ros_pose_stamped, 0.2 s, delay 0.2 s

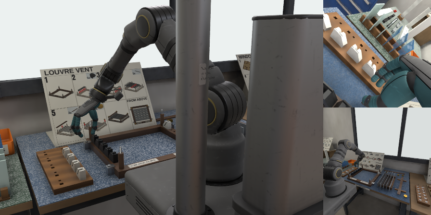R 501 178 79, 0 -1 -100, 0 100 -1, 27, tips 13 19 104, 18 59 105, 4 59 105. Base. Camera -446 440 421, 83 -49 -26, -51 -86 -1
pose: {position: {x: 0.5012, y: 0.1781, z: 0.0793}, orientation: {x: 0.002, y: -1.000, z: 0.004, w: 0.001}}
gripper: {position: 0.0273}
thumb: {thumb_x: 0.0129, thumb_y: 0.0193, thumb_z: 0.1045}
index: {index_x: 0.0176, index_y: 0.0591, index_z: 0.1052}
middle: {middle_x: 0.0036, middle_y: 0.0594, middle_z: 0.1054}
base: {forward: 0.0000, left: 0.0000, turn_left: 0.000}

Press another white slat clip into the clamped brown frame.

pose: {position: {x: 0.4918, y: 0.2528, z: 0.0703}, orientation: {x: 0.002, y: -1.000, z: 0.002, w: 0.000}}
gripper: {position: 0.0272}
thumb: {thumb_x: 0.0130, thumb_y: 0.0192, thumb_z: 0.1045}
index: {index_x: 0.0176, index_y: 0.0584, index_z: 0.1053}
middle: {middle_x: 0.0036, middle_y: 0.0594, middle_z: 0.1053}
base: {forward: 0.0001, left: 0.0003, turn_left: 0.000}
